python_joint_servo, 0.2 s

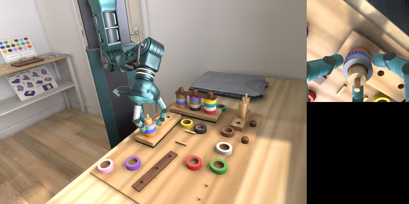R joints -24 -9 120 -38 -95 -118, 347 47 79, 0 0 -100, -69 73 0, 51, tips 0 -34 152, 29 17 152, -29 17 152. Torso joints 724. Base. Camera 893 -65 436, -87 22 -45, 29 95 -10
arm.servo_j([-0.426, -0.152, 2.097, -0.658, -1.654, -2.057])
arm.gripper.move(0.051)
arm.move_thumb(0.000, -0.034, 0.152)
arm.move_index(0.029, 0.017, 0.152)
arm.move_middle(-0.029, 0.017, 0.152)
torso.move(0.724)
base.move(0.000, 0.000, 0.000)

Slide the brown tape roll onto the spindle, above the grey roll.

arm.gripper.move(0.054)
arm.move_index(0.030, 0.017, 0.152)
arm.move_middle(-0.031, 0.017, 0.152)
